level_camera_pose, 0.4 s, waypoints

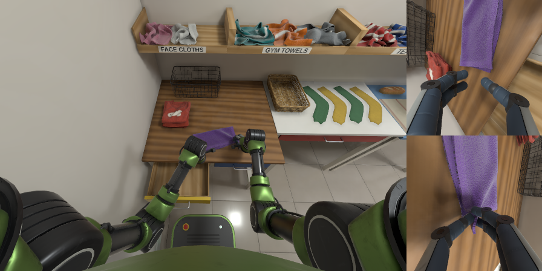R 206 833 499, -25 70 68, -18 -72 67, 0, tips 0 -6 146, 12 3 146, -12 5 147. L -28 771 409, -5 73 68, 19 68 -71, 23, tips 0 21 145, 12 -19 146, -12 -19 146. Base. Head 0 57. Camera 1639, 0 84 54, 100 0 0
R552708375475570568482428567000t500500500i500500500m500500500 L493693352495573568519568429023t500500500i500500500m500500500 B500500500 E500500

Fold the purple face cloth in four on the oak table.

R551710375476570568482428567000t500531479i500476486m500473485 L493693352495573568519568429022t500501500i500499500
